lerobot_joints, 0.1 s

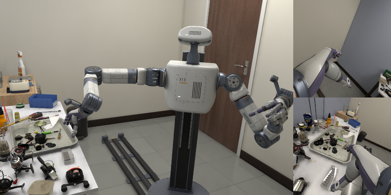R joints 92 74 -102 99 59 -115 166, 447 -569 143, 19 -30 -93, -75 -66 7, 96, tips 16 -25 115, 21 119 116, 4 120 117, -13 121 113, -28 116 93. L joints 18 35 23 126 70 -70 51, 516 273 345, 39 -82 -41, -91 -29 -29, 96, tips 15 12 123, 21 -106 124, 4 -106 125, -13 -107 122, -28 -104 102. Torso joints 616. Base. Camera 1471 -4 671, -94 -17 -29, -19 98 4
{"right_j1.pos": 92.2, "right_j2.pos": 73.7, "right_j3.pos": -101.6, "right_j4.pos": 98.8, "right_j5.pos": 59.1, "right_j6.pos": -114.9, "right_j7.pos": 165.5, "right_grip.pos": 100, "right_thumb_x.pos": 15.6, "right_thumb_y.pos": -25.0, "right_thumb_z.pos": 115.1, "right_index_x.pos": 21.0, "right_index_y.pos": 119.0, "right_index_z.pos": 115.7, "right_middle_x.pos": 3.9, "right_middle_y.pos": 119.9, "right_middle_z.pos": 117.0, "right_ring_x.pos": -12.6, "right_ring_y.pos": 120.5, "right_ring_z.pos": 113.3, "right_little_x.pos": -28.5, "right_little_y.pos": 116.4, "right_little_z.pos": 92.9, "left_j1.pos": 18.5, "left_j2.pos": 35.0, "left_j3.pos": 22.7, "left_j4.pos": 126.5, "left_j5.pos": 69.7, "left_j6.pos": -70.4, "left_j7.pos": 50.7, "left_grip.pos": 100, "left_thumb_x.pos": 15.0, "left_thumb_y.pos": 12.0, "left_thumb_z.pos": 123.1, "left_index_x.pos": 21.1, "left_index_y.pos": -105.6, "left_index_z.pos": 124.2, "left_middle_x.pos": 4.0, "left_middle_y.pos": -106.2, "left_middle_z.pos": 125.3, "left_ring_x.pos": -12.6, "left_ring_y.pos": -106.9, "left_ring_z.pos": 121.5, "left_little_x.pos": -28.2, "left_little_y.pos": -104.4, "left_little_z.pos": 102.2, "t1.pos": 615.6, "forward.pos": 0.0, "left.pos": 0.0, "turn_left.pos": 0.0}

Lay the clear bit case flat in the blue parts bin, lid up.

{"right_j1.pos": 92.0, "right_j2.pos": 71.9, "right_j3.pos": -104.3, "right_j4.pos": 93.1, "right_j5.pos": 61.5, "right_j6.pos": -114.5, "right_j7.pos": 165.3, "right_grip.pos": 100, "right_thumb_x.pos": 15.5, "right_thumb_y.pos": -25.3, "right_thumb_z.pos": 115.0, "right_index_x.pos": 20.9, "right_index_y.pos": 118.8, "right_index_z.pos": 116.0, "right_middle_x.pos": 3.9, "right_middle_y.pos": 120.1, "right_middle_z.pos": 116.9, "right_ring_x.pos": -12.6, "right_ring_y.pos": 120.5, "right_ring_z.pos": 113.3, "right_little_x.pos": -27.8, "right_little_y.pos": 116.5, "right_little_z.pos": 92.9, "left_j1.pos": 18.3, "left_j2.pos": 34.9, "left_j3.pos": 22.8, "left_j4.pos": 126.5, "left_j5.pos": 69.8, "left_j6.pos": -70.3, "left_j7.pos": 50.5, "left_grip.pos": 100, "left_thumb_x.pos": 15.0, "left_thumb_y.pos": 12.0, "left_thumb_z.pos": 123.1, "left_index_x.pos": 21.1, "left_index_y.pos": -105.6, "left_index_z.pos": 124.2, "left_middle_x.pos": 4.0, "left_middle_y.pos": -106.2, "left_middle_z.pos": 125.3, "left_ring_x.pos": -12.6, "left_ring_y.pos": -106.9, "left_ring_z.pos": 121.5, "left_little_x.pos": -28.2, "left_little_y.pos": -104.4, "left_little_z.pos": 102.2, "t1.pos": 616.3, "forward.pos": 0.0, "left.pos": 0.0, "turn_left.pos": 0.0}
